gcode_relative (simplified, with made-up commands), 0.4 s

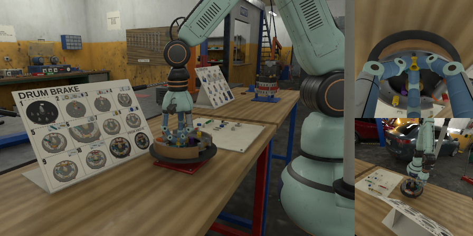R 357 165 105, 1 -4 -100, 98 -18 2, 9, tips 0 -12 146, 10 7 146, -12 7 147. Base. Camera -9 787 355, 49 -83 -25, -86 -51 -1

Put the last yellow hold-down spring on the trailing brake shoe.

G91 G1 X0.0 Y0.3 Z-18.9 A0.0 B0.0 C0.0 S0.0
